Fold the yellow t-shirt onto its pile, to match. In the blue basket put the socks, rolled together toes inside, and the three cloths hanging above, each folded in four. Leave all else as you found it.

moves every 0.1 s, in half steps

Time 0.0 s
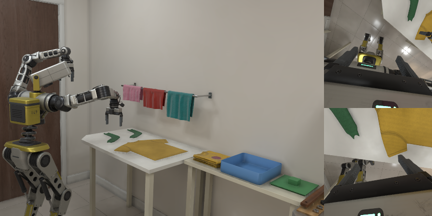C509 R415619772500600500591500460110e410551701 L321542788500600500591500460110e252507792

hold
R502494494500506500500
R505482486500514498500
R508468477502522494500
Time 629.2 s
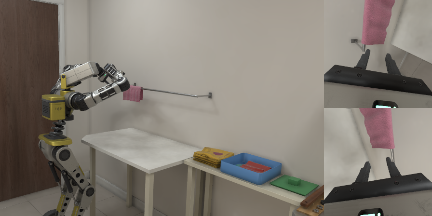C509 R429549834557561554544421542046e434540746 L393549873557562554455578458044e298526874

hold
R520498522491500509500 L517500517
R541496545485498517500 L536500535498498502500
R550496556480498521500 L545502543
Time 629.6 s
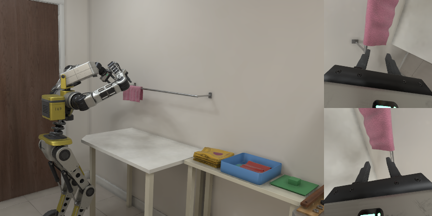C509 R435548840552570550550428548046e433540751 L398549877556563554454578457044e300527874

R548494554480498521500 L545500539
R546490552481500519500 L541496539500498500500
R546490552483500519500 L541498539
R541494545485498517500 L538500535498498502500e529502494
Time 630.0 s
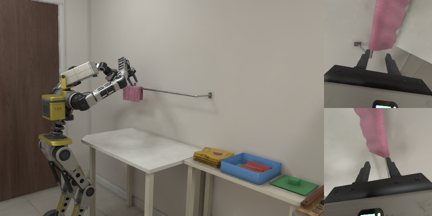C509 R445547851540583539560444558046e427538765 L407549886555564554454577456044e308529875

R533494539487498513500 L530500528
R530494532489500511500 L526498524
R524510526493500508500 L526510526
R520532522 L528524526
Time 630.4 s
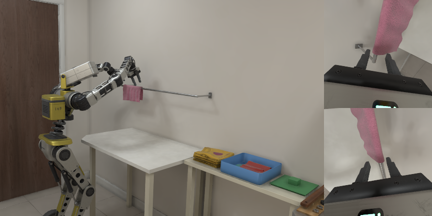C509 R450548857533589533563453562046e417536779 L413550892554565554454576455044e313530874

R519540515 L526530524
R515536513 L523526520
R511528511 L517520517
R509524509 L515518515
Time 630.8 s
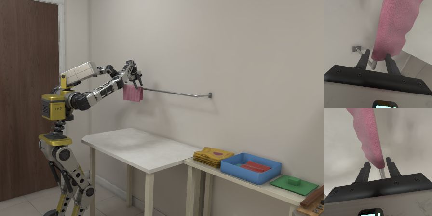C509 R453555860533588533563453562046e419540780 L417556896554564554454577455044e317533875

R508518507 L513514513
R506516506 L509510509
R504510504 L506508506
R504508502 L504506504
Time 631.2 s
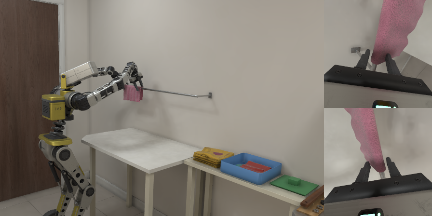C509 R454558861533588533563453562046e420542780 L419558898554564554454577455044e319535875

R502504502 L504504502
hold
hold
R500500500
